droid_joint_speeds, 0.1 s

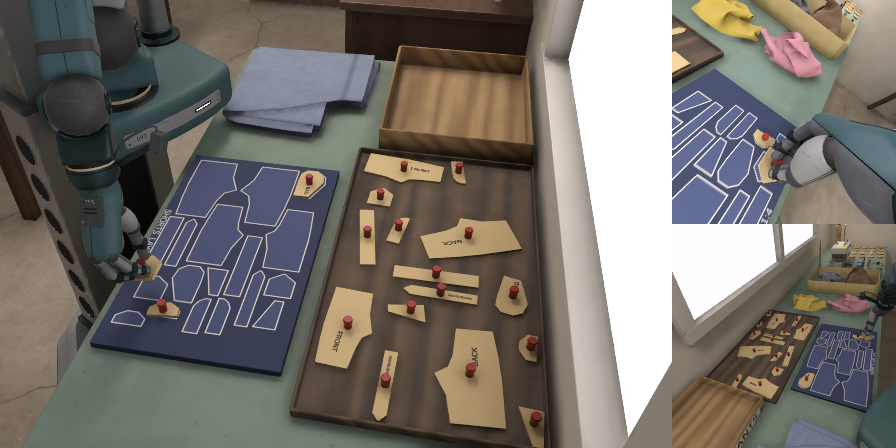R joints 36 8 135 19 28, 380 -196 76, -6 39 -92, 47 -80 -37, 7, tips 15 36 125, 24 57 126, 7 58 126. Torso joints 556. Base. Camera 1023 -493 738, -50 55 -67, 74 67 0

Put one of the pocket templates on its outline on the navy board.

[0.03, 0.22, -0.11, 0.06, -0.06, 1.00, 0.000, 0.000, 0.000, 0.000, 0.000, 0.000, 0.000, 0.000, 0.000, -0.001, 0.000, 0.000, 0.00]
